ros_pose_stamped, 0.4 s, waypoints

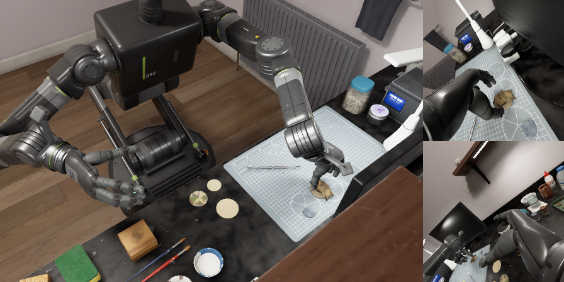R 541 -289 242, 38 91 -16, 93 -37 7, 96, tips 15 -12 123, 21 106 124, 4 106 125, -13 107 122, -28 104 102. L 715 147 49, 9 -2 -100, 4 -100 3, 61, tips 15 -9 124, 24 -85 125, 6 -85 125, -10 -40 66, -21 -39 60. Camera 972 -411 794, -54 39 -74, 59 81 0
right_pose: {position: {x: 0.5413, y: -0.2894, z: 0.2420}, orientation: {x: -0.616, y: -0.446, z: -0.552, w: 0.342}}
right_gripper: {position: 0.0960}
right_thumb: {thumb_x: 0.0149, thumb_y: -0.0120, thumb_z: 0.1231}
right_index: {index_x: 0.0211, index_y: 0.1056, index_z: 0.1242}
right_middle: {middle_x: 0.0039, middle_y: 0.1063, middle_z: 0.1253}
right_ring: {ring_x: -0.0126, ring_y: 0.1067, ring_z: 0.1216}
right_little: {little_x: -0.0281, little_y: 0.1043, little_z: 0.1022}
left_pose: {position: {x: 0.7154, y: 0.1468, z: 0.0493}, orientation: {x: 0.999, y: 0.019, z: 0.045, w: 0.012}}
left_gripper: {position: 0.0612}
left_thumb: {thumb_x: 0.0150, thumb_y: -0.0088, thumb_z: 0.1243}
left_index: {index_x: 0.0238, index_y: -0.0849, index_z: 0.1254}
left_middle: {middle_x: 0.0061, middle_y: -0.0851, middle_z: 0.1253}
left_ring: {ring_x: -0.0100, ring_y: -0.0402, ring_z: 0.0660}
left_little: {little_x: -0.0208, little_y: -0.0390, little_z: 0.0596}

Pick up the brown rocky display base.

right_pose: {position: {x: 0.5414, y: -0.2895, z: 0.2419}, orientation: {x: -0.616, y: -0.446, z: -0.552, w: 0.341}}
left_pose: {position: {x: 0.7225, y: 0.1447, z: 0.0330}, orientation: {x: 0.999, y: 0.019, z: 0.046, w: 0.013}}
left_gripper: {position: 0.0507}
left_thumb: {thumb_x: 0.0150, thumb_y: -0.0138, thumb_z: 0.1243}
left_index: {index_x: 0.0237, index_y: -0.0789, index_z: 0.1254}
left_middle: {middle_x: 0.0061, middle_y: -0.0792, middle_z: 0.1254}
left_ring: {ring_x: -0.0101, ring_y: -0.0402, ring_z: 0.0656}
left_little: {little_x: -0.0208, little_y: -0.0386, little_z: 0.0594}
